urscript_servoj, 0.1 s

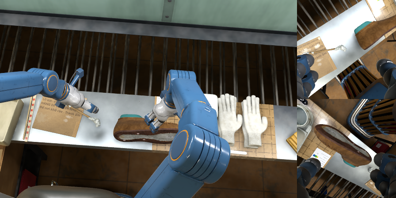R joints 17 24 4 110 -22 52 -122, 404 -279 231, -13 10 -99, -57 81 15, 78, tips 0 -51 116, 15 50 118, -15 50 118. L joints -20 34 -6 117 3 23 72, 442 3 225, 13 -34 -93, -51 -83 23, 92, tips 0 57 117, 15 -58 118, -15 -58 118. Torso joints 250. Camera 18 -196 1346, 37 -2 -93, 6 -100 4
servoj([0.2905, 0.4180, 0.0670, 1.9248, -0.3832, 0.9092, -2.1373]) # right
rq_move(82) # right
set_thumb([0.000, -0.051, 0.116]) # right
set_index([0.015, 0.050, 0.118]) # right
set_middle([-0.015, 0.050, 0.118]) # right
servoj([-0.3502, 0.5884, -0.0979, 2.0364, 0.0599, 0.3930, 1.2483]) # left
rq_move(50) # left
set_thumb([0.000, 0.057, 0.117]) # left
set_index([0.015, -0.058, 0.118]) # left
set_middle([-0.015, -0.058, 0.118]) # left
set_torso([0.250])

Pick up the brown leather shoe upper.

servoj([0.3281, 0.5174, 0.1093, 1.8499, -0.4035, 0.9567, -2.3364]) # right
rq_move(84) # right
set_index([0.015, 0.048, 0.117]) # right
set_middle([-0.015, 0.048, 0.117]) # right
servoj([-0.1952, 0.6326, 0.1292, 2.0647, 0.0987, 0.2897, 1.0317]) # left
rq_move(67) # left
set_thumb([0.000, 0.059, 0.116]) # left
set_index([0.015, -0.059, 0.117]) # left
set_middle([-0.015, -0.059, 0.117]) # left
